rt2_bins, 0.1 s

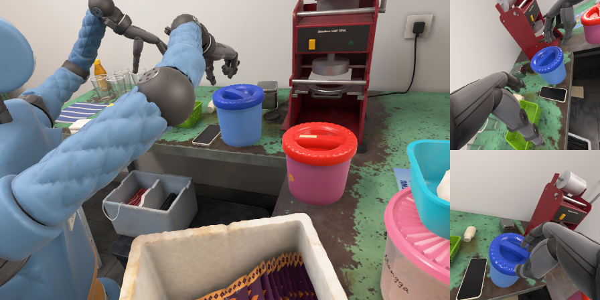R 643 165 259, 8 34 -94, 96 23 17, 39, tips 16 19 124, 26 75 125, 6 74 125, -13 40 67. L 486 359 282, 0 0 -100, -100 0 0, 96, tips 17 13 122, 29 -106 123, 6 -107 125, -18 -107 121. Camera 325 -661 531, 30 81 -51, 91 -40 -11

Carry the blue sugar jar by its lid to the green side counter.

0 129 127 128 128 128 128 152 128 128 128 128 128 128 128 128 128 128 128 128 128 128 128 128 128 128 0 128 128 128 128 128 128 128 128 128 128 128 128
